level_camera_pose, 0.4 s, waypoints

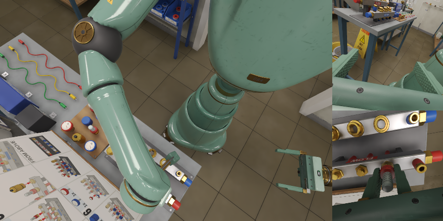R -20 551 -11, 0 100 -1, 85 0 -53, 26. L 451 619 40, -96 21 19, 18 -6 98, 110. Base. Camera 673, 5 92 38, 100 -6 0
R495638247500600499585500447026 L613655260404521519518494598110 B500500500

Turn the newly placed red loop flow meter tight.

R495638248500600499512499401000
